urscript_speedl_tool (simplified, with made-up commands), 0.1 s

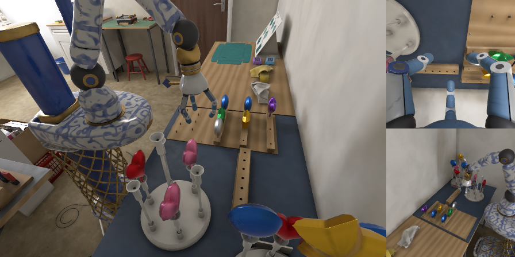R -10 389 544, 8 100 -5, 71 -2 71, 73, tips 0 -45 147, 39 22 147, -39 22 147. Base. Camera 600, -4 64 77, 100 7 0

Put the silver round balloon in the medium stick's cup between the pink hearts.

speedl(in_tool([0.019, 0.203, 0.115, 0.02, 0.19, -0.08]), a=5)
rq_move(123)
set_thumb([0.000, 0.000, 0.000])
set_index([0.000, 0.000, 0.000])
set_middle([0.000, 0.000, 0.000])
set_base([0.000, 0.000, 0.00])
